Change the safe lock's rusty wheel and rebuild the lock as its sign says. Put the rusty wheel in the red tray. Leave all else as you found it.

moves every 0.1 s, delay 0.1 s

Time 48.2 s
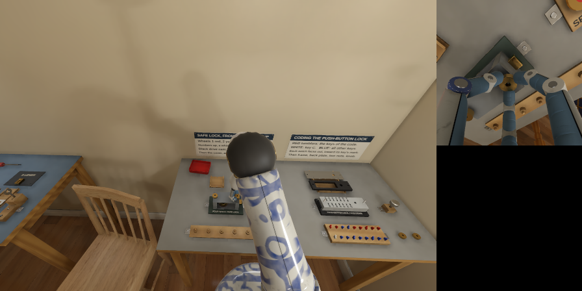C540 R524679372500600500531500405018t500482646i514507646m484509646e515561314

R499499499501443500500t500515493i482491489m518490489
R499499499500442500500t500516492i480489487m521488487
R500499499500442500500t500519490i477488485m523487485
R500499499500442500500m522487486
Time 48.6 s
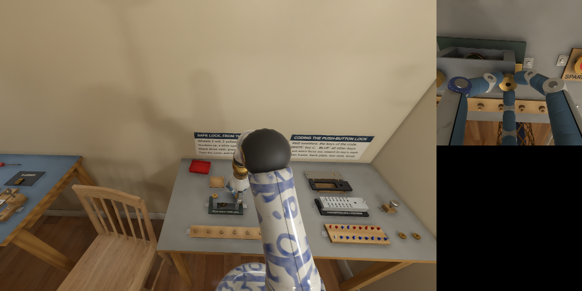C540 R524679372500600500592500460018t500482646i514507646m484509646e522559314

R500499498500442500500
R500499498500442500500
R500499498500442500500
R501499498500443500500
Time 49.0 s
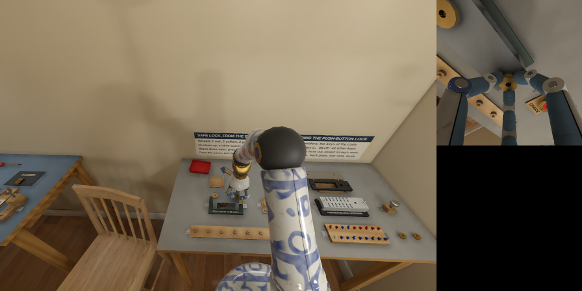C540 R524680373500600500594500534018t500482646i514507646m484509646e529559315

R501499498500441500500
R501498498500441500500
R502498498500442500500
R502499499500443500500
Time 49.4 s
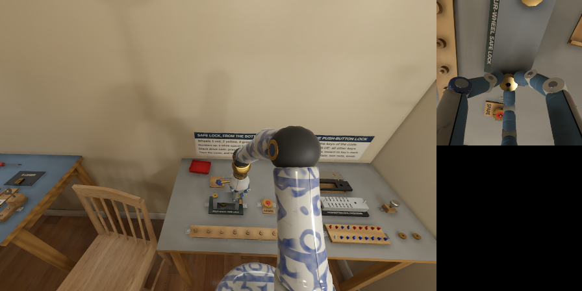C540 R523679372500600500525500597018t500483646i514508646m484509646e537559316

R502499499500442500500
R502498499500441500500e523505503
R502498500500443500500
R502498500500441500500
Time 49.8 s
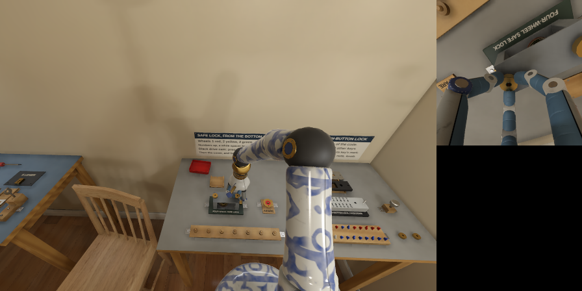C540 R523680372500600500443500582018t500483646i514508646m484509646e545560317

R502498500501442500500
R501498501501443500500t500517491m523486485
R501498501501442500500
R501498501501441499500
